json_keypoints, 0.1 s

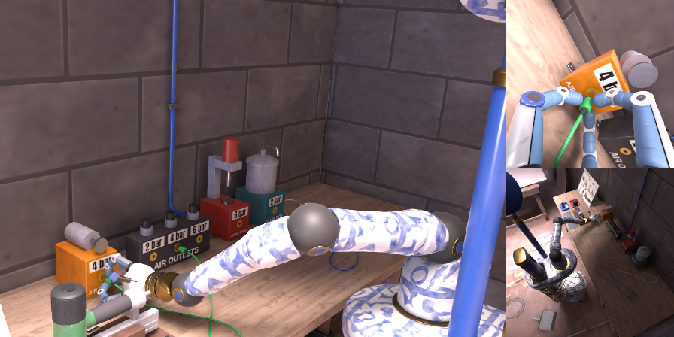R 685 404 51, 97 12 -23, 22 -84 49, 20, tips 0 -20 132, 13 6 130, -17 9 132. Base. Camera -313 1124 693, 60 -75 -28, -77 -64 6
{"arm": {"points": [569.4, 389.9, 78.8, 680.9, 421.2, 41.6, 689.6, 387.8, 60.9], "thumb": [0.0, -19.9, 132.3], "index": [13.0, 6.3, 130.3], "middle": [-16.8, 8.7, 132.4]}, "base": [0.0, 0.0, 0.000]}

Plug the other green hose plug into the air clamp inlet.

{"arm": {"points": [569.2, 389.6, 78.2, 680.7, 421.0, 41.0, 689.6, 387.1, 60.6], "thumb": [0.0, -18.0, 132.3], "index": [14.5, 8.3, 132.3], "middle": [-15.3, 8.2, 132.4]}, "base": [0.0, 0.1, 0.000]}
